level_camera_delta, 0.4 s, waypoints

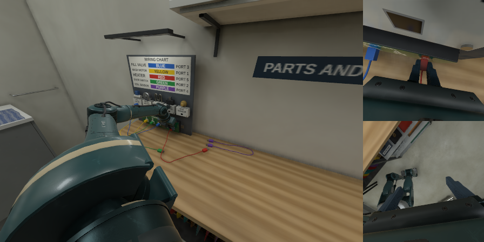R 405 197 -276, 0 100 0, 54 0 -84, 110. L -70 447 713, 23 87 44, 88 0 -47, 17. Base. Head 57 29. Camera 500, 0 48 88, 100 0 0

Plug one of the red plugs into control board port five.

R500500500 L501500500500500500517 B500500500
